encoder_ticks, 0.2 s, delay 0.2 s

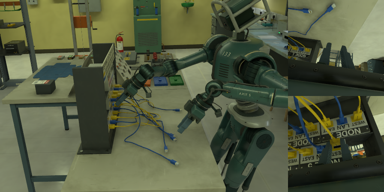R joints 74 -4 -65 63 22 -86 64, 652 35 1055, 69 -11 -72, 14 99 -1, 23. L joints 106 96 -103 128 79 -59 19, 422 368 1058, 57 -15 -81, 26 97 1, 25. Torso joints 442. Base. Camera 696 1397 1615, -12 -92 -37, -99 14 -3
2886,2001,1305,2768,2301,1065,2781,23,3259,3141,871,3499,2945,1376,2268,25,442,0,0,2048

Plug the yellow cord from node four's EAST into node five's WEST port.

2887,2005,1308,2764,2299,1076,2779,0,3259,3141,871,3499,2945,1376,2268,25,442,0,0,2048
